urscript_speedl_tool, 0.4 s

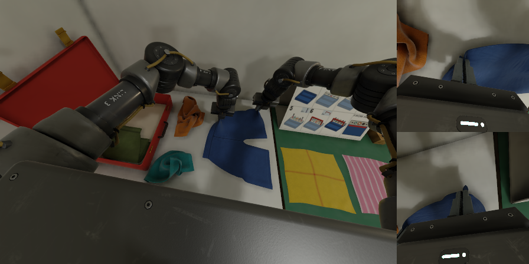R 336 568 511, 5 96 28, 98 0 -17, 4. L 125 590 469, 6 96 28, 98 -1 -18, 4. Base. Head 10 58. Camera 1442, 0 85 53, 100 0 0

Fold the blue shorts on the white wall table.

speedl(in_tool([-0.036, 0.000, -0.145, 0.01, 0.12, 0.01]), a=5) # right
rq_move(251) # right
speedl(in_tool([-0.023, 0.001, -0.089, -0.01, 0.11, 0.00]), a=5) # left
rq_move(250) # left
set_base([0.000, 0.000, 0.000])
set_head([0.00, 0.00])
